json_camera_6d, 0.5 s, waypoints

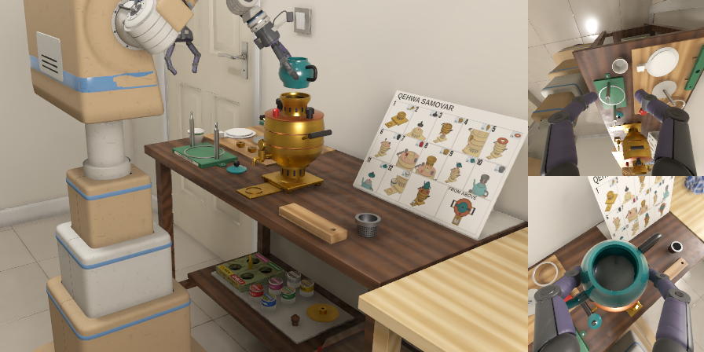R 84 -285 1613, 61 76 22, -9 34 -94, 89, tips 0 -55 146, 0 51 147. L -276 -367 2052, 12 98 13, 88 -16 45, 56, tips 0 37 146, 0 -36 147. Base. Camera 1392, 1 -94 -34
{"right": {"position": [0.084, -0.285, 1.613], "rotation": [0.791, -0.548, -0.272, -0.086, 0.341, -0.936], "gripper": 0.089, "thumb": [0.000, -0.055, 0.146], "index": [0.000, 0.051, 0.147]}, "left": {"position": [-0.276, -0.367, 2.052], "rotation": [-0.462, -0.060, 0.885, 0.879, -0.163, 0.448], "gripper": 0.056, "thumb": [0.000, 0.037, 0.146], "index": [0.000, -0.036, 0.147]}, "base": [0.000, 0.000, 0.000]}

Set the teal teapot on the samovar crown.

{"right": {"position": [0.081, -0.273, 1.617], "rotation": [0.793, -0.545, -0.271, -0.085, 0.341, -0.936], "gripper": 0.074, "thumb": [0.000, -0.019, 0.142], "index": [0.000, 0.000, 0.134]}, "left": {"position": [-0.276, -0.368, 2.052], "rotation": [-0.462, -0.061, 0.885, 0.879, -0.163, 0.448], "gripper": 0.056, "thumb": [0.000, 0.037, 0.146], "index": [0.000, -0.035, 0.147]}, "base": [0.000, 0.000, 0.000]}
